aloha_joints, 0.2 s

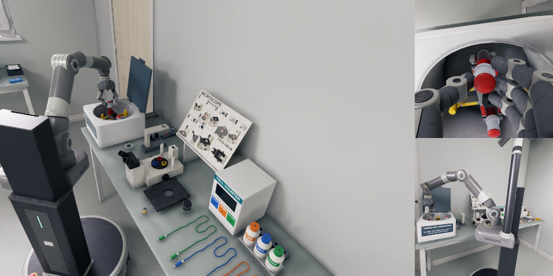R joints -14 37 -13 76 -18 81 34, 698 50 982, 0 -5 -100, 56 -83 4, 25, tips 0 -25 176, 30 18 177, 0 24 179, -30 19 178. Torso joints 699. Base. Camera -810 -751 1844, 83 4 -56, 13 -98 12
[-0.240, 0.651, -0.224, 1.319, -0.308, 1.410, 0.595, 0.17, 0.000, -0.025, 0.176, 0.030, 0.018, 0.177, 0.000, 0.024, 0.179, -0.030, 0.019, 0.178, 0.699, 0.000, 0.000, 0.000]

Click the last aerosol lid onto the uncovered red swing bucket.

[-0.244, 0.673, -0.224, 1.325, -0.301, 1.381, 0.611, 0.07, 0.000, -0.018, 0.174, 0.030, 0.018, 0.177, 0.000, 0.016, 0.177, -0.030, 0.018, 0.178, 0.699, 0.000, 0.000, 0.000]
